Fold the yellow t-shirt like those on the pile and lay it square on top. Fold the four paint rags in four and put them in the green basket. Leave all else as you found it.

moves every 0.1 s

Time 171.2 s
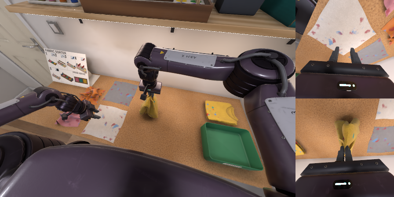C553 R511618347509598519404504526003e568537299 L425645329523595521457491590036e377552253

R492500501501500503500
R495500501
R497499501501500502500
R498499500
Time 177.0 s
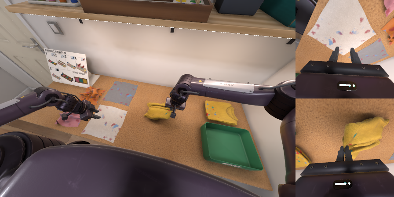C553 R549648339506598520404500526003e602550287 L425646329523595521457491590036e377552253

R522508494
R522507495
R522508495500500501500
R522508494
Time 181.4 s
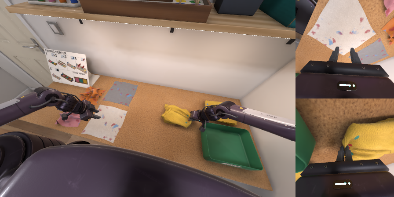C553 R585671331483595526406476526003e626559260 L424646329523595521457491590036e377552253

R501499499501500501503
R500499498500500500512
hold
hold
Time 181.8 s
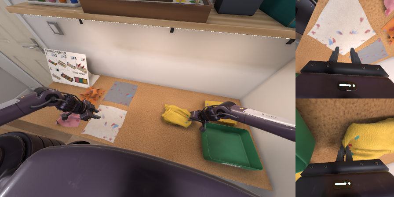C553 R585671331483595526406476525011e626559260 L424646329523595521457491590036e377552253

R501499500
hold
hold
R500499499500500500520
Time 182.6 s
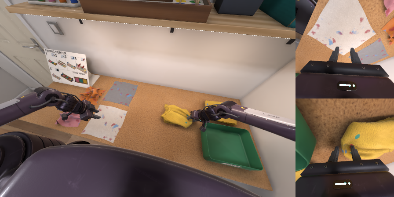C553 R586670331483595526406476525037e626558259 L424646329523595521457491590036e377552253

R504486497
R504483496500500499500
R504480496500500498500
R503479495500500498503
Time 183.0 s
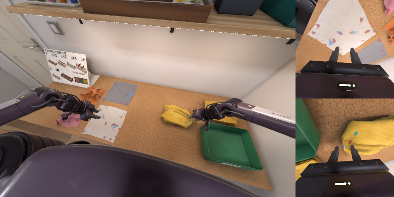C553 R587663329485595526406478525037e628555256 L424646329523595521457491590036e377552253

R501480494501501499500e504490493
R497481492502501501500e505490490
R494480489504500501500
R492480487504501501500
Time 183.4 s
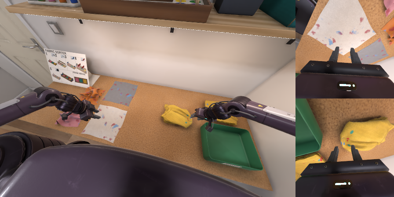C553 R586654326485594530406477525040e631551250 L424646329523595521457491590036e377552253

R491480486504501501500
R490481485504501501500
R490485486503500501500
R491488489502500501500
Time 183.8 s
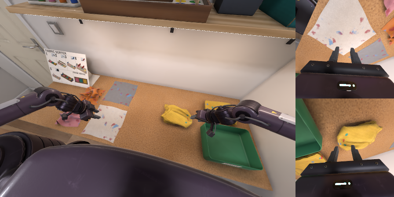C553 R582646320485592535407475525040e634549242 L424646330523595521457491590036e377552254

R494491492
R496494494501500500500
hold
R500499498
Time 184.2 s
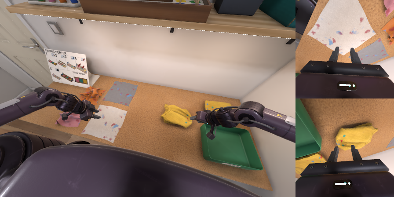C553 R580643318484592536407474525040e634549239 L424646330523595521457491590036e377552254

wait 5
R500500499
hold
hold
hold
Le500506498
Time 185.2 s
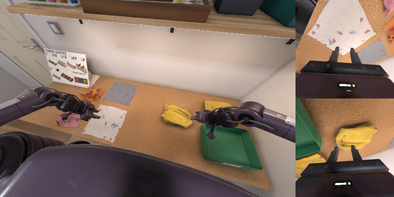C553 R580643318484592536407474525040e634549239 L424646330523595521457491590036e377552253

Le501514496
Le502518496
Le503520496
Le503519495
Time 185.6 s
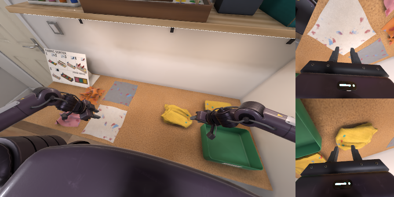C553 R580643318484592536407474525040e634549239 L424645330523595521457491590036e378559251

R500500499 Le504520496
Le505522495
Le507525496
Le508526497
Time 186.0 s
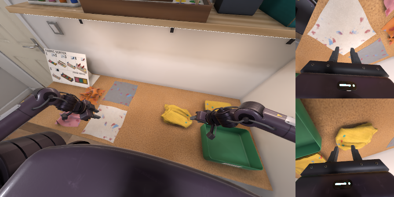C553 R579643318484592536407474525040e634549240 L424645330523595521457491590036e380569248

Le509526498
Le511527499
Le513528499
Le514527501
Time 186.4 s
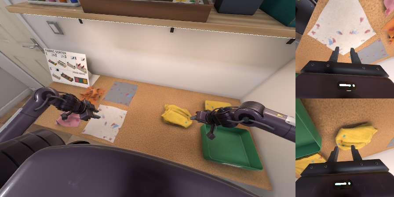C553 R579643318484592536407474525040e634549239 L424645330523595521457491590036e385581246

Le510517502
hold
hold
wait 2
L499499499
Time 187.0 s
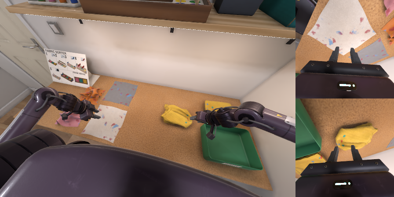C553 R579643318484592536407474525040e634549240 L424646330523595520457491590036e388586246

L495498500500501501500
L489497501500502503500
L481495502501504506500e492487504
L475492503501505508500e489482505
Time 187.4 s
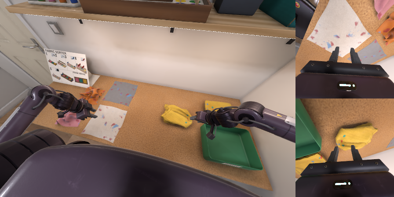C553 R579643318484592536407474525040e634549240 L418644331518596520462488592036e386583247

R500499499 L470488506501506509500e488478507
L467485509501509510500e488475510
L467481513502511511500e487469512
L468478517502513512500e488467517
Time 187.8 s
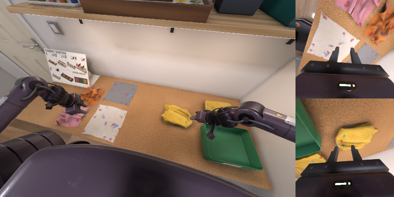C553 R579643318484592536407474525040e634549240 L404637336506598521478481596036e381572250

L473475522502516513500e490466523
L480472527502518514500e492465528
L489471532502521513500e496465534
L501472537501523511500e500469539
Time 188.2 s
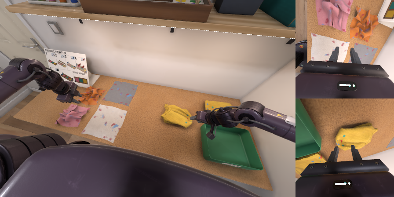C553 R579643318484592536407474525040e634549240 L396625350494597524512477597036e378557262

L514475541501525510500e504474543
L527480544501527508500
L541486544501528506500
L554493541501529503500
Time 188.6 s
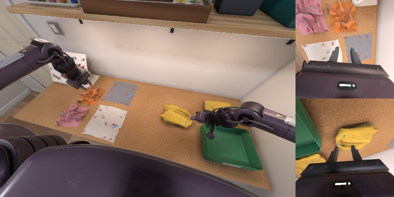C553 R579643318484592536407474525040e634549239 L411618369494596528553479582036e382547281

L565499537501528500500
Re500500500 L573503536502525497500e526516546
L579508532503522493500e528531541
L594516528502523489500e534536543
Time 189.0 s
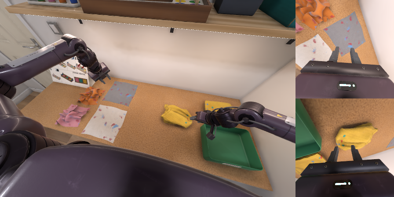C553 R579643318484592536407474525040e634549239 L435619382506595530574476562036e391548299

L601520521501522487500e538536540
L590518510501517487500e535531530
L580516502500513486500e532531521
L573515496499511486500e532533516
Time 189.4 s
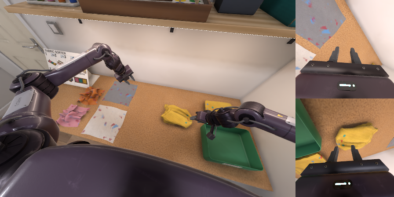C553 R579643318484592536407474525040e634549238 L481629387536591523582458538036e406563313

L566515494499508486500e530532511
L559514493499505486500e528530507
L551513492498504487500e526527504
L543511491498503489500e523524502
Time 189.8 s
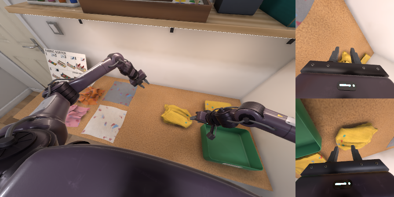C553 R579643318484592536407474525040e634549239 L504634384553583517576445533036e418576316

L536508491498502491500e520521500
L528506491498501492500e517517499
L521505493498501494500e514513498
L513504495499500496500
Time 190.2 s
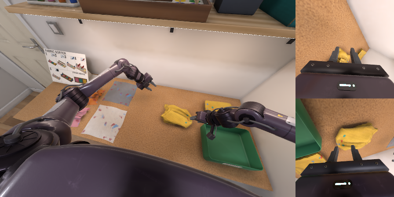C553 R579643318484592536407474525040e634549239 L518638381563576513570437534036e425584315

L506501497
L501499499500500499500
L499499499
hold
hold
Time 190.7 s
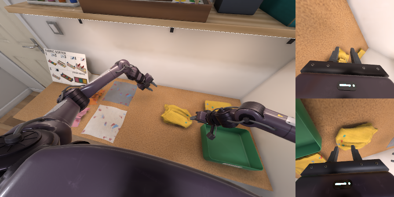C553 R579643318484592536407474525040e634549239 L519638381564576513569436534036e426585315

hold
hold
hold
L498499499
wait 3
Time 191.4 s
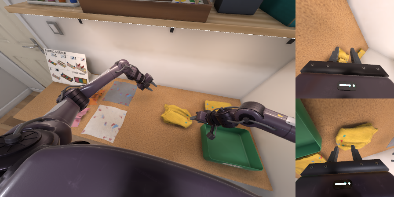C553 R579643318484592536407474525040e634549239 L518638381564576513569436534036e426585315

B499503497
B498510489
B496520478
B495530468
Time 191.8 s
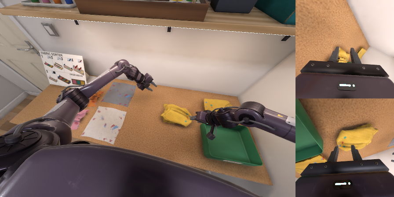C553 R578643318484592536407474525040e633549240 L517638381564576513569436534036e424585314

B494539460
B493546453
B491552446
L500500499 B491557440
